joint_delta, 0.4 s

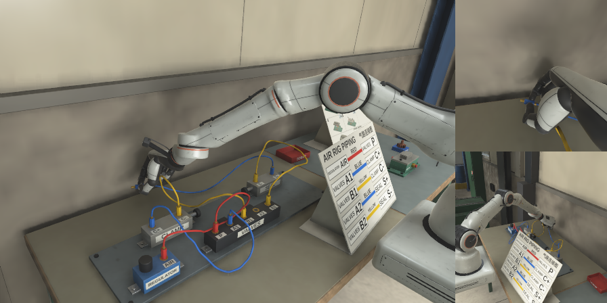R joints -30 62 64 -70 23 117, 848 415 62, 26 44 -86, 89 -46 3, 0, tips 26 50 154, 27 78 156, 8 57 91, -14 58 83, -30 58 75. Torso joints 578. Base. Camera 2 839 627, 66 -63 -42, -67 -74 5

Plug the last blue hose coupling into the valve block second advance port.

R477371586479593396501t502522488i504480487m500500500r500500500l501500501 B500500500
